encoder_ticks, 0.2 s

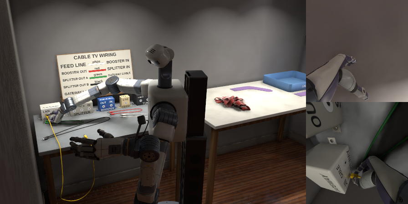R joints 85 40 -113 50 -119 26 60, 814 -476 41, 95 -31 -5, -4 6 -100, 0, tips 14 37 124, 16 58 126, 7 44 65, -10 40 58, -21 40 53. L joints 19 36 71 124 78 -90 69, 370 502 385, 75 -66 1, -66 -75 -9, 96, tips 15 12 123, 21 -106 124, 4 -106 125, -13 -107 122, -28 -104 102. Torso joints 589. Base. Camera 198 1399 849, -6 -93 -36, -100 6 0
3010,2501,758,2612,695,2345,2727,0,14,37,124,16,58,126,7,44,65,-10,40,58,-21,40,53,2264,2452,2851,3464,2939,1025,2828,96,15,12,123,21,-106,124,4,-106,125,-13,-107,122,-28,-104,102,589,0,0,2048

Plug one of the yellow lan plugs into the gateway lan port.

3008,2500,761,2593,715,2337,2703,0,20,72,106,23,23,106,7,45,63,-10,41,56,-21,41,51,2264,2452,2850,3466,2938,1025,2830,96,15,12,123,21,-106,124,4,-106,125,-13,-107,122,-28,-104,102,589,0,0,2048
